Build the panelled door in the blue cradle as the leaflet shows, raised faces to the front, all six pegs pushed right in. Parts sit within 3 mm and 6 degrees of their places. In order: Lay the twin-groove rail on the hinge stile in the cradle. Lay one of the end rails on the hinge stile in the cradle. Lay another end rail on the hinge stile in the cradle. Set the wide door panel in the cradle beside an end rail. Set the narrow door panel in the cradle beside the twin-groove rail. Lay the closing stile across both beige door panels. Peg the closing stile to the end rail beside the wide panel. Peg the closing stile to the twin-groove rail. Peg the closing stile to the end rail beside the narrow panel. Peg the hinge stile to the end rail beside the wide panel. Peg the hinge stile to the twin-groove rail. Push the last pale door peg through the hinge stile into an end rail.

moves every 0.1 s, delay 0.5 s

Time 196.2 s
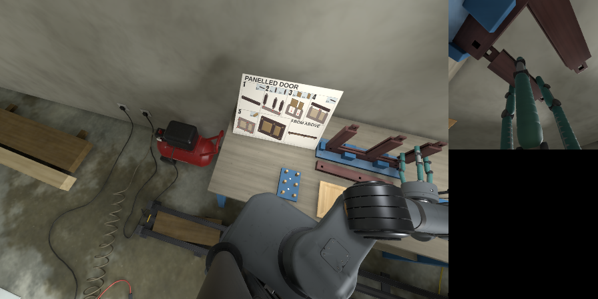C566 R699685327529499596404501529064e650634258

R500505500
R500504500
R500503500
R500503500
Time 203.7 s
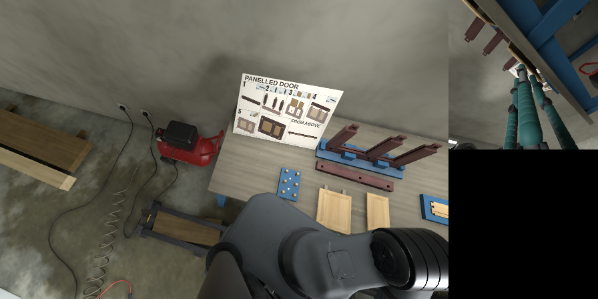C566 R613718247529501596500600499030e592660186

hold
hold
R501501502
R501502505
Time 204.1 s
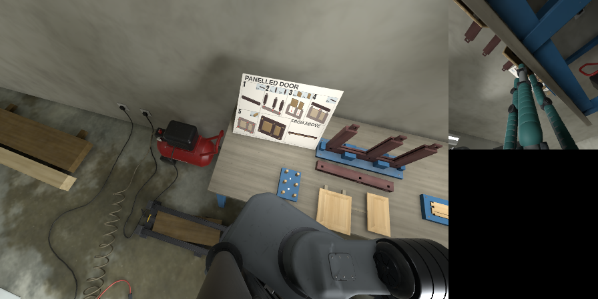C566 R613720247529500596500600500030e592662187

R502503509501501500500
R503503512
R503502511
R503500509
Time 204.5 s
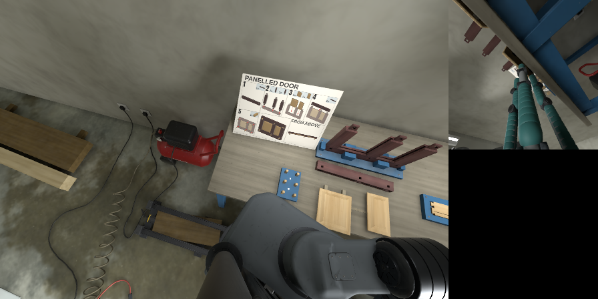C566 R613720248529501596500600499030e592662187

R502499506
R501499503500500499470
R500500501
hold
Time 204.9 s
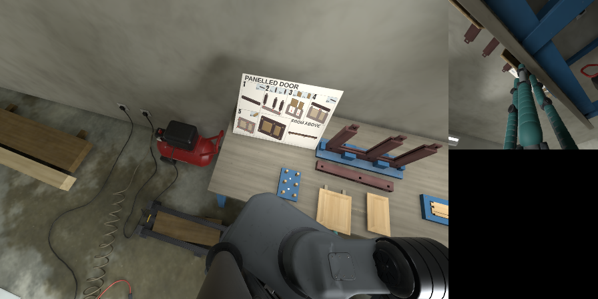C566 R614721252530500595500600501030e592663189

hold
hold
hold
R500499500
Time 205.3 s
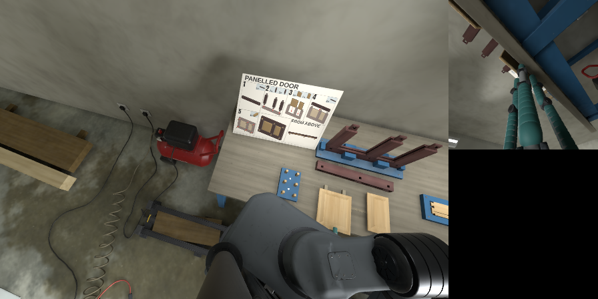C566 R615721254530499595501600501025e593663190

R500496500
R500491500
R500483500500499500500
R500476502500496500500
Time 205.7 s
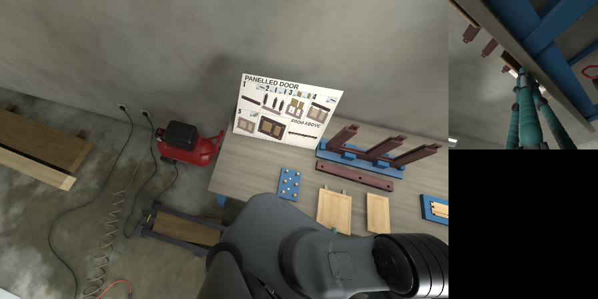C566 R615721254530499595500600501012e593663190

R500473504501490499500
R499474507501482497500e538479507
R501477510500475496500
R503479513499470496500
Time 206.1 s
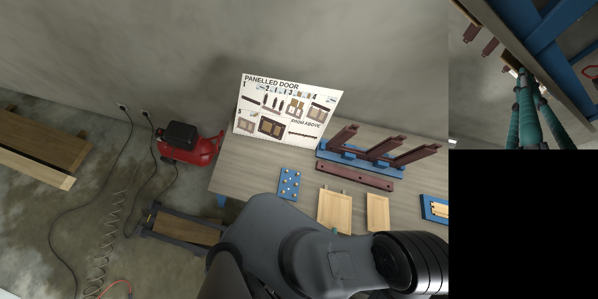C566 R615718254530500595500600500012e593658189

R507478516499468495500
R511477517499469494500
R515475521499468492500
R518473525498468491500
